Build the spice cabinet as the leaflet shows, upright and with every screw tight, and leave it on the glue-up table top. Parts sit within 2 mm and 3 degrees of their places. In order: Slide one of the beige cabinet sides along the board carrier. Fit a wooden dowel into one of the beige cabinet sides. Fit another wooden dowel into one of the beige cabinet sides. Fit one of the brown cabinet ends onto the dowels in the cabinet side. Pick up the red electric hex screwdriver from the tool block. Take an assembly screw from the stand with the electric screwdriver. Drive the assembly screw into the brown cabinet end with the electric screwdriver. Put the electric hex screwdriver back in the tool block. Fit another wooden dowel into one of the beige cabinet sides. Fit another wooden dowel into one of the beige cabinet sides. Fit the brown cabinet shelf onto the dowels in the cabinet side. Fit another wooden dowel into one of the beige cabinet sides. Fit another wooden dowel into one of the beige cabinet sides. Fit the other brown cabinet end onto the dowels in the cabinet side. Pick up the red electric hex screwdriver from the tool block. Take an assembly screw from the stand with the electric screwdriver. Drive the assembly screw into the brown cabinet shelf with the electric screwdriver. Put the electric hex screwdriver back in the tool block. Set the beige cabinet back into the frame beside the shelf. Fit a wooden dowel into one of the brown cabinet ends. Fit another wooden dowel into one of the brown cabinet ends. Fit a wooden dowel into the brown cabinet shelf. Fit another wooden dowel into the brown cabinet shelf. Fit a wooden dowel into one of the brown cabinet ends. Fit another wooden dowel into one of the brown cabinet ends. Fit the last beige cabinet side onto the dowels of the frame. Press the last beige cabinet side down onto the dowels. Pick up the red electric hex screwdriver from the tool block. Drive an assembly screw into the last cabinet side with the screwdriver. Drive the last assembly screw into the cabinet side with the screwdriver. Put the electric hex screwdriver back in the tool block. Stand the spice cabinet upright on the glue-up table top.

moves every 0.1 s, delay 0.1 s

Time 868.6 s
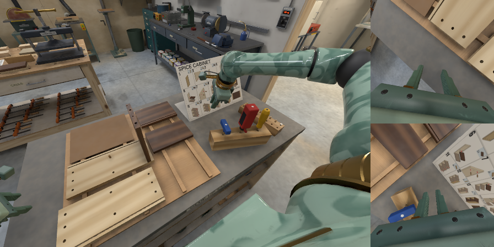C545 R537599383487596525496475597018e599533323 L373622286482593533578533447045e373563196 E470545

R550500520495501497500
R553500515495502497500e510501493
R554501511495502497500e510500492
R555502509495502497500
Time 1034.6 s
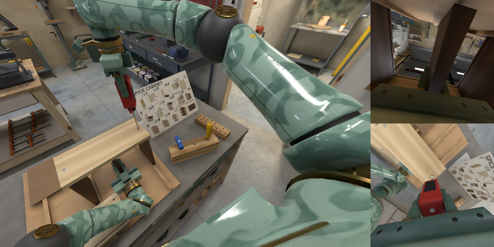C545 R451566354501600501478499598042e518519330 L422641334434486574425499433016e429594256 E470545

R501508501
hold
R501508501
hold
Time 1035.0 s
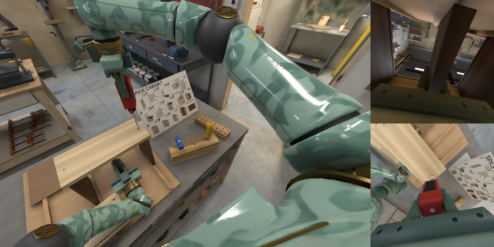C545 R451566354501600501478499597042e519519330 L422641334434486574425499434016e429594256 E470545

hold
R501508501
hold
R501508501
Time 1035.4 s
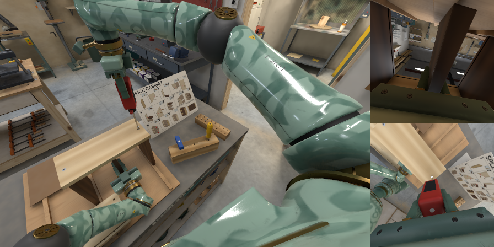C545 R451567354501600501477499597042e519519330 L422641334434486574425499434016e429594256 E470545

hold
R501508501
R501508501
hold
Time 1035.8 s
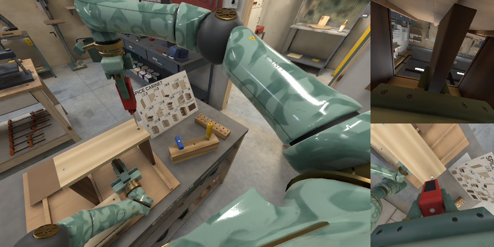C545 R451567354502600501477499597042e519520330 L422641334434486574425499434016e429594256 E470545

R501508501
R501508501
R501508501
R501508501
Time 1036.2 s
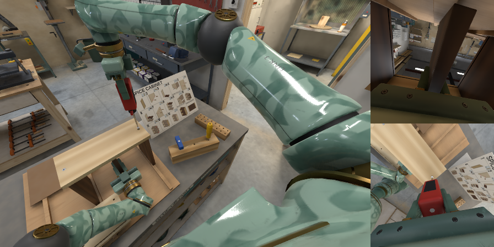C545 R451568354502600501477499597042e519520331 L422641334435486574425499434016e429594256 E470545

R501508501
R501508501
hold
R501508501
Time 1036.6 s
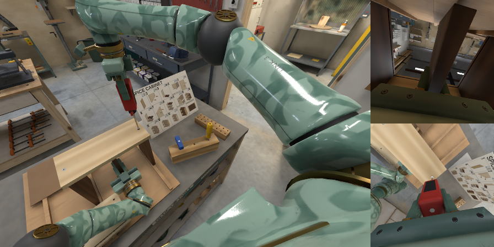C545 R451568354502600501477499597042e519520331 L422641334435486574425498434016e429594256 E470545

hold
hold
hold
hold
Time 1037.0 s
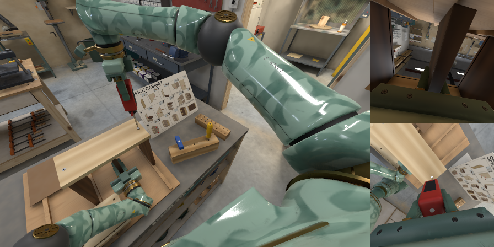C545 R451569354502600501476499597042e519520331 L422641334435486574425498434016e429594256 E470545

hold
hold
R501505501
R501506501
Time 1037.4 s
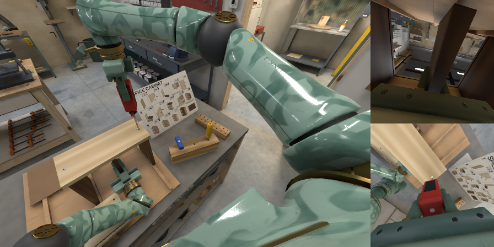C545 R451569354502600501476499597042e519521331 L422641334435486574425498434016e429594256 E470545

R501507501
R501508501
hold
R501508501
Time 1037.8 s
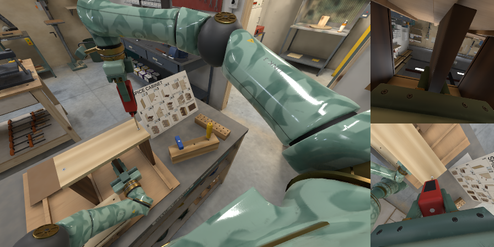C545 R451570354502600501476499597042e519521331 L422641334435486574425498434016e429594256 E470545

hold
R501508501
hold
R501508502
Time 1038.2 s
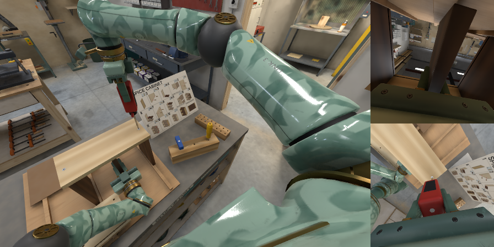C545 R451570354502600501476499597042e519521331 L422641334435486574425498434016e429594256 E470545

hold
R501508501
R501508501
R501508501
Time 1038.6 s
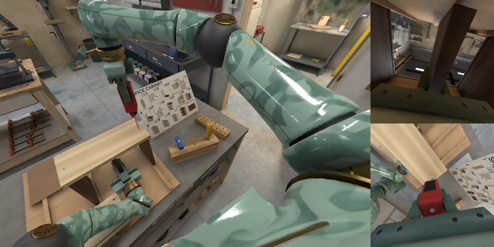C545 R451571354502600502475499597042e519521331 L422641334435486575425498434016e429593256 E470545

hold
R501509501
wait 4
R500502501
R500494501
R501481501
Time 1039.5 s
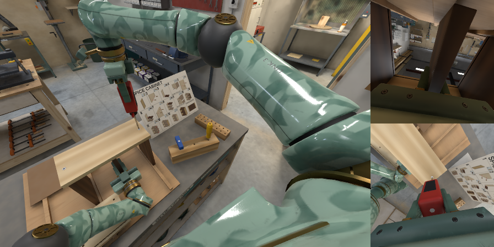C545 R451571354502600501476499597042e519521331 L422641334435486575424498434016e428593256 E470545

R503469501
R517467505
R532478509502500500500 L500501497
R543494513 L500495498
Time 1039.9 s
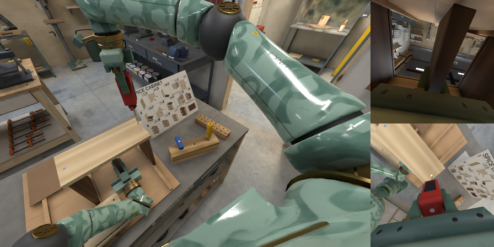C545 R454562355502600501480499598042e521516330 L422641334435486575425498434016e429593255 E470545

R549502516501498500500 L500487499500500498500
R552507515501498500500 L500473500506500493500
R552509513501497501500 L499461500513500488500
R551513512501497501500 L499458500517499484500e479489500
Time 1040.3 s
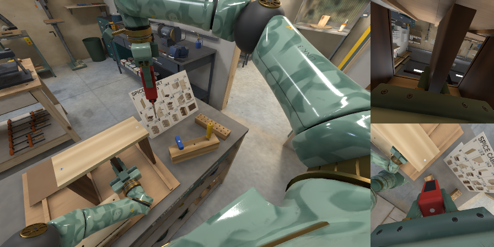C545 R475562362501600504478496597042e547517336 L423635333433490574426508434016e421590255 E470545

R550518511501498500500 L499460500519499482500e482491499
R546525509500498499500 L499465501520500482500e487495498
R542532506500498499500 L499470501520500482500e490498496
R535537503500498499500 L499475500519500482500e494501496
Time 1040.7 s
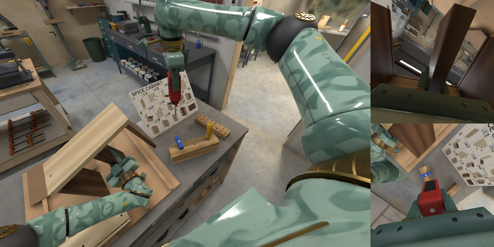C545 R495571367500600505474496597042e565525338 L422622333429491570435546440016e415588253 E470545

R530542500499498499500 L500480499519500482500e496503495
R524545497498498499500 L501485499519500482500e498504496
R520548495499498499500 L500488499518500482500e499504496
R518550494499498499500 L500491499518500482500e500505496
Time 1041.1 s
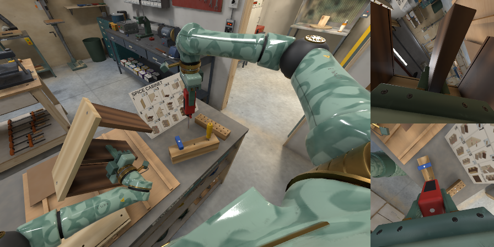C545 R506588368501600503472497596042e572533337 L422616333427494568452575455016e414589252 E470545

R516546494498498499500 L500491499517500483500e501505496
R513538494 L501493499517500483500e501505496
R509526496500499500500 L501493499517500483500e502505496
R505513497500499500500 L501494499517500482500e501505495
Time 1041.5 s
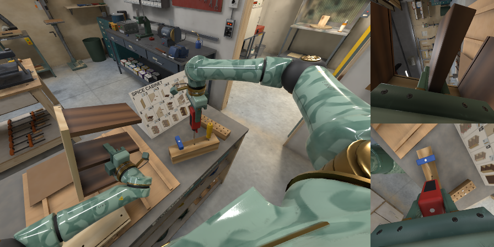C545 R512608366502600501469500595042e577543336 L422614333425499567479595478016e414592249 E470545

R502503498 L501493498517500482500e501505495
L501493499518499483500e501505495
L501493499517499483500e501505495
L501493499517500482500e500504495
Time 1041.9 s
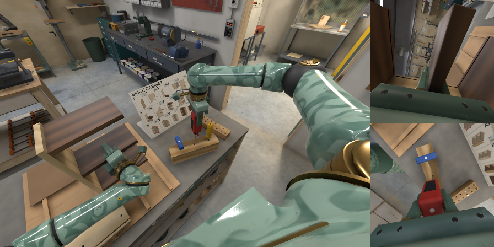C545 R513612366502600501468500595042e578545335 L422613333425504566514599509016e414595246 E470545

L501493499517500483500e499504494
L501494499517500483500e500504494
R501498498 L502494499518500482500e500504494
L502497499518500482500e501505494
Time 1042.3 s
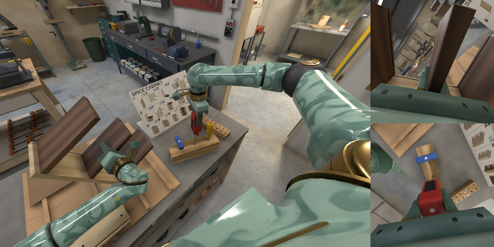C545 R513612366502600501468500595042e578545335 L422612334427509568539587531016e414596244 E470545

L502501499517500483500
L502506499517500483500
L501510499517500482500
L502515499517500481500e504506493
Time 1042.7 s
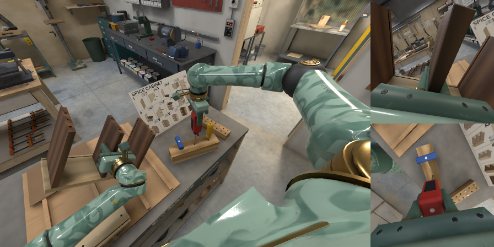C545 R513612366502600501468500595042e578545335 L423615334431511571564556553016e415600239 E470545

L502519499517499482500e505506494
L503525499517499482500e508507494
L503528499517500482500e509508494
L502524498514500485500e508506495
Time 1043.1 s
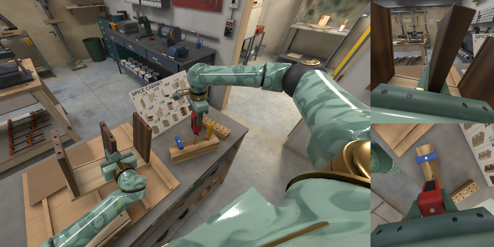C545 R513612366502600501468500595042e578545335 L423625335434512574575518564016e418603236 E470545

L502516498509500490500
L502507498504500495500
hold
L501496499501500501500
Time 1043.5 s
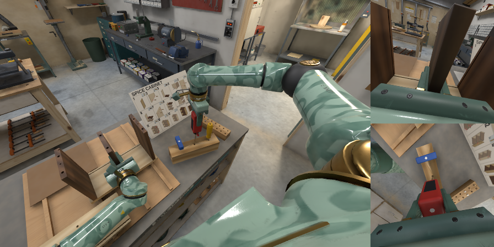C545 R513612366502600501468500595042e578545335 L423632334436513575576500565016e420604235 E470545

L501496499
hold
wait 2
R500498498
R500497497
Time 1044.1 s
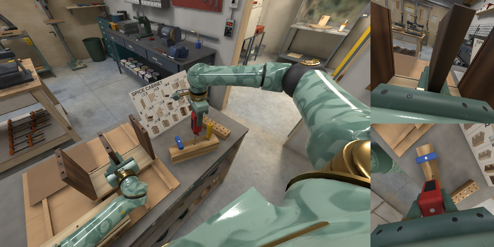C545 R513612366502600501468500595042e578545335 L423632334436513575576500565016e420604235 E470545

hold
hold
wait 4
L500498498
L500500498
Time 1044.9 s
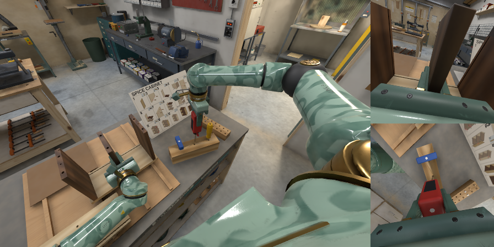C545 R513612365502600501468500595042e578545335 L423632334436513575576500565016e420604235 E470545

L500502498
L501502498501499502500
L501502498500499502500
L501502498
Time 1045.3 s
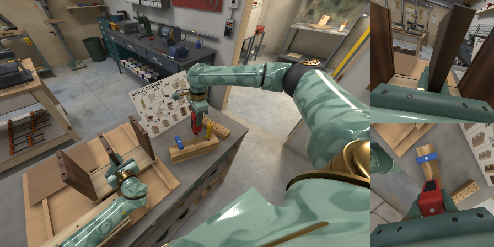C545 R513612365502600501468500595042e578545335 L423634334435512575576501565016e421605236 E470545

L500503498
L500503498
L500502498
L501502498500499502500
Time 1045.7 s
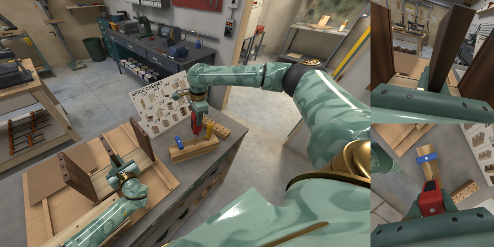C545 R513612365502600501468500595042e578545335 L423637334435513575576502565016e422605236 E470545

L501502498
L501502498501500501500
L501502499
L500503498
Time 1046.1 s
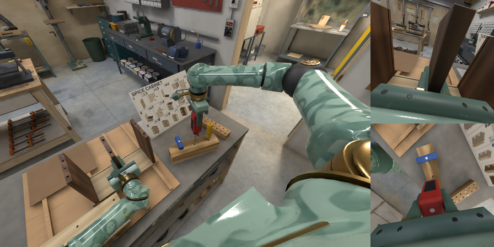C545 R513612365502600501468500595042e578545335 L423639334434512574575502566016e423605236 E470545

L500496498
hold
hold
hold
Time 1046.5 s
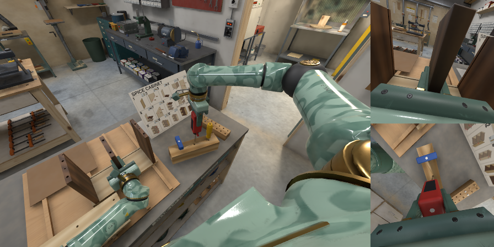C545 R513612365502600501468500595042e578545335 L423639334435513575575502566016e423605235 E470545

hold
hold
L501498500
L501500499
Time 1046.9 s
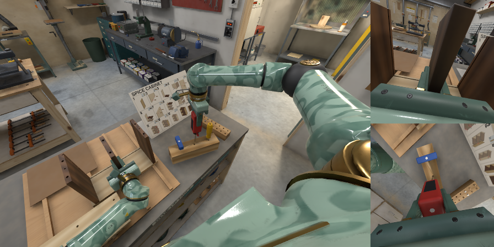C545 R513612365502600501468500595042e578545335 L423639334435513574575502566016e423605236 E470545

hold
hold
hold
L500497499500500500500
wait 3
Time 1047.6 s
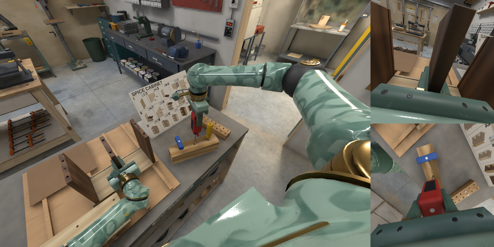C545 R513612365502600501468500595042e578545335 L423639334434513574575502566016e423605236 E470545

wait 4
L500499499500500500529
hold
hold
hold
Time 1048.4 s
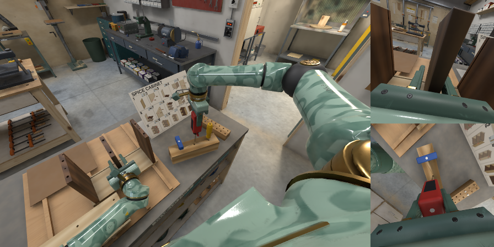C545 R513611366502600501468500595042e578545336 L423638334434512575575502566045e423605236 E470545

R499497500 L502501497
R494494500500497500500 L507501491500500501500
R490491501500495500500 L513501484
R492493500 L519498476500500500500
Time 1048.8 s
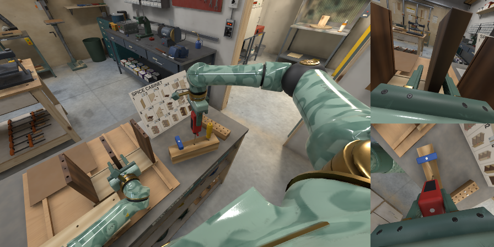C545 R511610366502600501466500594042e576544336 L425639332434512575575503566045e424607233 E470545

L523495470499501499500
R500498499 L522494466496502500500e497508476
L516494462491503501500e489505473
L499495460482506503500e472498469
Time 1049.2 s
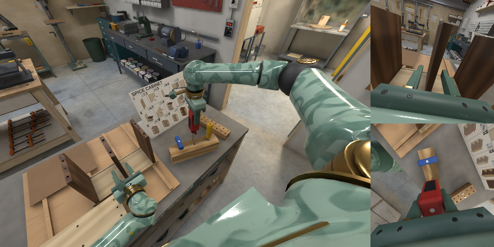C545 R510609366502600501464500593042e575544336 L434637319436516575577505564045e422610223 E470545

L484496458474510504500e458490466
L476496457471513505500e452482467
L475496459471513505500e454477471
L473496464471514505500
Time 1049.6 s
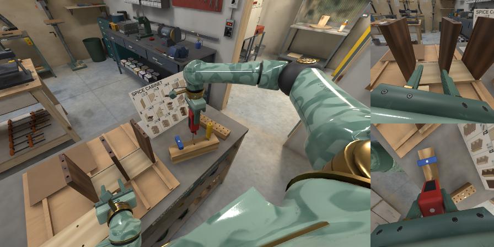C545 R510609366502600501464500593042e576544337 L428636301446541574584530545045e404604209 E470545

L470495469471516504500
L466496474471517504500
L462496479472519503500
L459496485473520502500
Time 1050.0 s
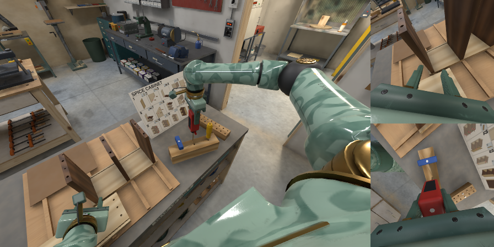C545 R510609366502600501464500593042e575544336 L414634289459567562588547508045e385587202 E470545

L456495490474521501500
L455494493475522500500
L456494495477521499500
L464494496481517499500
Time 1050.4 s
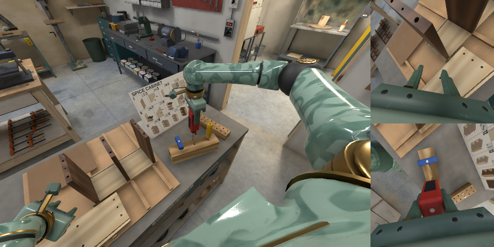C545 R510609366502600501464500593042e575544336 L396632285475586544583543464045e374568199 E470545

L474495497486512499500
L488497498493507500500
L497499499
hold
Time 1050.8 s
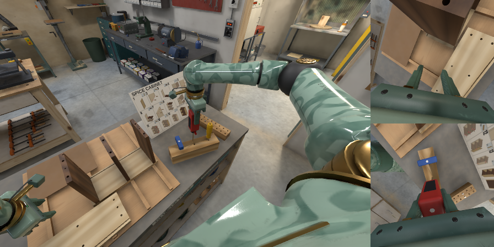C545 R510609366502600501464500593042e575544336 L387630284482593532577534445045e373564200 E470545

hold
hold
hold
R500499500
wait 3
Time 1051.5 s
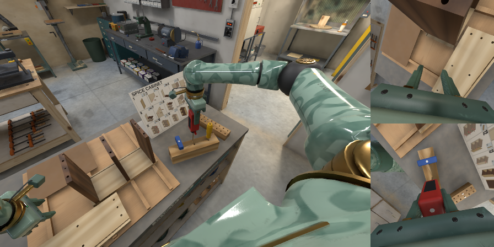C545 R510609366502600501464500593042e575544336 L387630284481593532576534445045e373564200 E470545

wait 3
R503501500501499501500
R505504500
R506507500
R506509500500499501500
R504510500
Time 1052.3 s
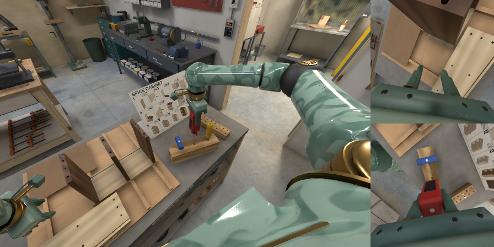C545 R511611366501600502463499593042e577545336 L387630284481593532576534445045e373564200 E470545

R502510499
R500512499
R500514500
R500512500
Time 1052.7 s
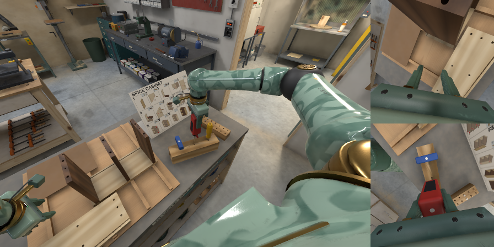C545 R512618366501600502463499593042e577548335 L387630284481593532576534445045e373564200 E470545

R501508500
R501503499
hold
hold
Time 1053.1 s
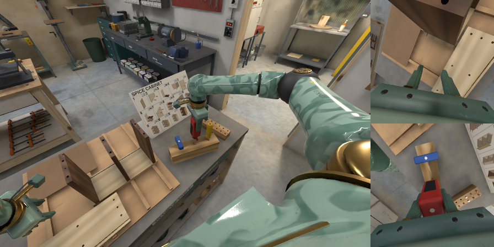C545 R513621366501600502463499593042e577550335 L387630284481593532576534445045e373564200 E470545

R500506500 L496504507503501504500e500501503
R500514500 L491509515508502509500
R500518500 L485514524513502515500
R500517500501500500528 L481518530516502520540
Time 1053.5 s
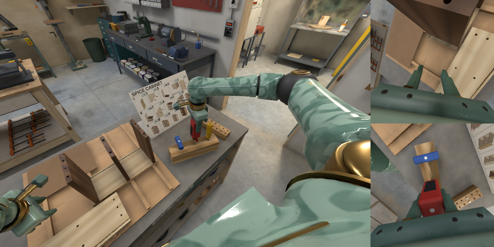C545 R513625367501600501463499593042e576552335 L384633289474588539572545447045e374568202 E470545

R500510500 L480519532518503522540
R500502499 L480519533518503523540
R500491499 L480518532518502524526
R500481499 L481517531518502524500e522532520
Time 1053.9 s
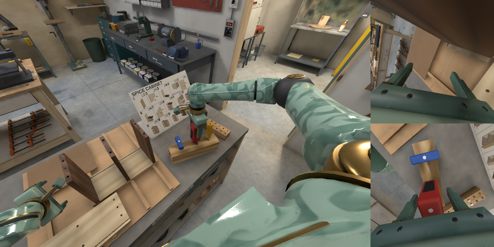C545 R513629367501600502463498593070e576553335 L375641303451564560550576459108e381581208 E470545

R500470499 L482517531517502524500e525531524
R499462499 L483516530516501524500e530530529
R495454498500501500500 L487514523513500519500
R490450495502502501500 L491509516510500514500
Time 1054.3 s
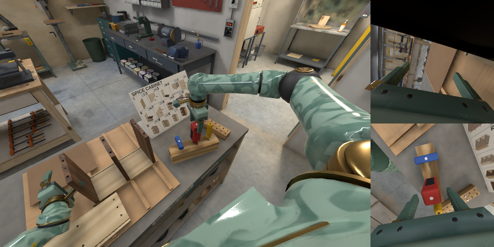C545 R512615366501600503463498593070e578546335 L368649315437528572519596479110e392593219 E470545

R480451491504505503500 L496505508506500508500
R470457487506507505500
R459476483509509507500 L499500499
R452496481511511509500
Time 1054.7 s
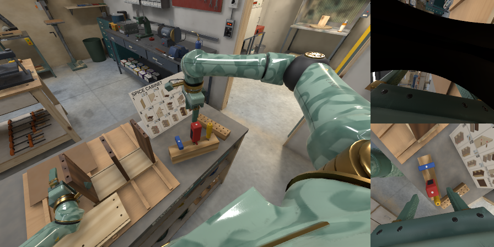C545 R502596362495599511471489595070e574539337 L366650319435517574510599486110e396595222 E470545

R447507479512512510500
R448510479512511510500
R458509483510509509500
R470507487507507507500
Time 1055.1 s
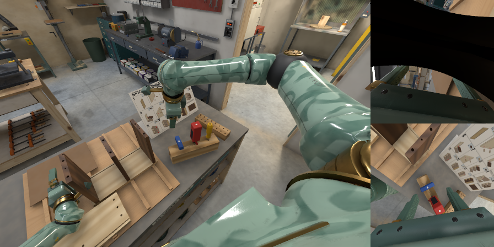C545 R481598354485595529489469595070e561541340 L366651319435517574510599486110e396595222 E470545

R485504493
hold
hold
hold
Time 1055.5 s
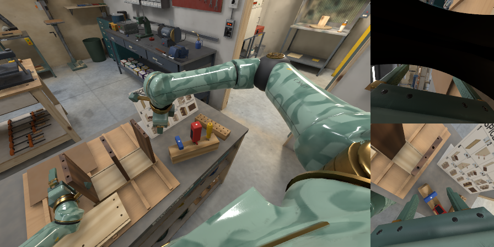C545 R475600351483593534495465594070e557542340 L366651319435517574510599486110e396595222 E470545

hold
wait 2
L500500500
L498502500
L497504500
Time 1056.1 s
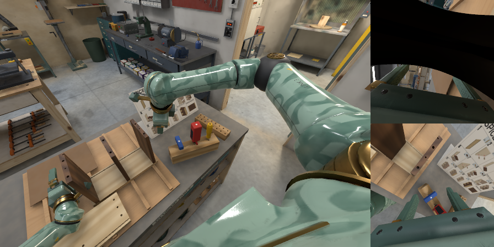C545 R475600352482593533495465594070e558542340 L366651319435517574510599486110e396595223 E470545

L497504500
L497504500500501500500
L497505500
L497505500
